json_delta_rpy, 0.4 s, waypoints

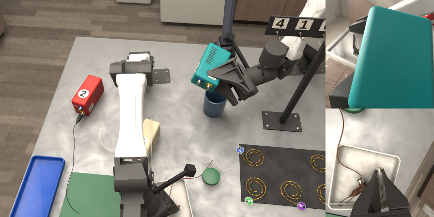R 539 -227 24, 13 35 -93, 83 48 30, 12. L 246 -115 203, 39 -92 10, -23 -20 -95, 50. Camera 785 -270 850, -57 3 -82, 7 100 -1

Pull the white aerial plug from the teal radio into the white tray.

{"right": {"grip": 0.31}, "left": {"position": {"x": 0.2, "y": 0.2, "z": -0.2}, "grip": 0.53}}
